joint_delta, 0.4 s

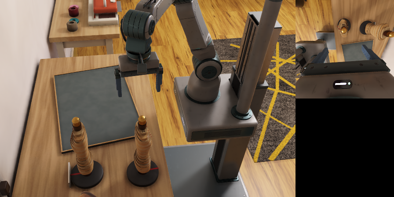R joints 4 20 68 82 -19 90 147, 379 331 374, 0 0 -100, 100 10 0, 110. Torso joints 497. Base. Camera 438 1070 1014, -9 -73 -67, -99 11 1

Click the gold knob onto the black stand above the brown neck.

done
